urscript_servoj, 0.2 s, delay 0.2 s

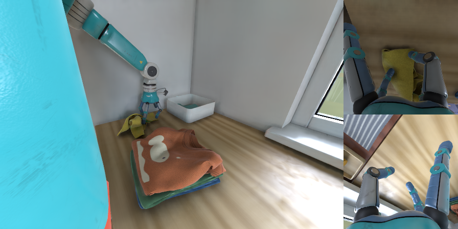R joints 80 73 -82 128 89 -76 -16, 361 -257 147, 0 1 -100, 3 100 1, 39, tips 0 -26 123, 90 0 114, 0 26 123, -96 0 108. L joints 63 91 -100 89 -79 52 -39, 362 592 24, -4 3 -100, 71 -70 -5, 47, tips 0 30 123, 96 0 109, 0 -30 123, -93 0 112. Torso joints 404. Base. Head 55 25. Camera 130 75 289, 52 74 -42, 82 -57 0
servoj([1.3925, 1.2658, -1.4267, 2.2402, 1.5481, -1.3264, -0.2780]) # right
rq_move(176) # right
set_thumb([0.000, -0.026, 0.123]) # right
set_index([0.090, 0.000, 0.114]) # right
set_middle([0.000, 0.026, 0.123]) # right
set_ring([-0.096, 0.000, 0.108]) # right
servoj([1.1065, 1.5953, -1.7397, 1.5456, -1.3744, 0.8990, -0.6764]) # left
rq_move(160) # left
set_thumb([0.000, 0.030, 0.123]) # left
set_index([0.096, 0.000, 0.109]) # left
set_middle([0.000, -0.030, 0.123]) # left
set_ring([-0.093, 0.000, 0.112]) # left
set_torso([0.404])
set_base([0.000, 0.000, 0.0000])
set_head([0.9582, 0.4352])

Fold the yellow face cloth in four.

set_index([0.095, 0.000, 0.110]) # right
set_ring([-0.097, 0.000, 0.108]) # right
servoj([1.1013, 1.5833, -1.7432, 1.5413, -1.3835, 0.8967, -0.6617]) # left
rq_move(161) # left
set_ring([-0.096, 0.000, 0.108]) # left
set_base([0.000, 0.000, 0.0005])
